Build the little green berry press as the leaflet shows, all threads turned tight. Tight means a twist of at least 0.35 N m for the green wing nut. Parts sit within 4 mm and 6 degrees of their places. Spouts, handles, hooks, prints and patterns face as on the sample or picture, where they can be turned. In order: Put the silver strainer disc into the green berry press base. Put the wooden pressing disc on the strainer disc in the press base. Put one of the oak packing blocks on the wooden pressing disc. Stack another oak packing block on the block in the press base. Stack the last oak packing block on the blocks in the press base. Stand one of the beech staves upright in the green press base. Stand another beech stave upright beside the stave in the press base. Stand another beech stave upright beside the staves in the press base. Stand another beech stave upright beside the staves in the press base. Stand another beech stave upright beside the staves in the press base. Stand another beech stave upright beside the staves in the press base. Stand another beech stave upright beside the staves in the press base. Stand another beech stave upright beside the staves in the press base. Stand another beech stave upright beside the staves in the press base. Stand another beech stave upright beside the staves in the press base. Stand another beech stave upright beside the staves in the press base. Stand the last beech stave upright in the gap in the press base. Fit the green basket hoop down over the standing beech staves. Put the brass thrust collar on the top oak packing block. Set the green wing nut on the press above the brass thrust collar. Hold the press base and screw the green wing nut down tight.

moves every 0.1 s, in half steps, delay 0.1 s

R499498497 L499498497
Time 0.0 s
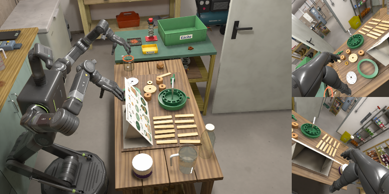C541 R443728521500600500600500495096t515488623i521606624m504606625r487607622l472604602e403699447 L447737645500600500400500505096t515512623i521394624m504394625r487393622l472396602e372738677

R497494497 L497492497
R496482499e509502505 L496482499e503492499
R496466499501500498500e514498507 L496466499501500498500e503478497
R496452499e512486508 L496452499e501464496
R494444498e507476509 L497442497e508458494
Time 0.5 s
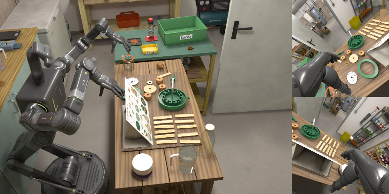C541 R443724521500600500600500495096t515488623i521606624m504606625r487607622l472604602e404699447 L447732645500600500400500505096t515512623i521394624m504394625r487393622l472396602e372736677

R496440499e506474513 L497438497e514458490
R499448497e505474510 L499446497e512462491
R501454498e504470508 L499452497e504460495
R499454497e502468507 L499452497e501458496
R499454497e502468507 L499454497e499458497
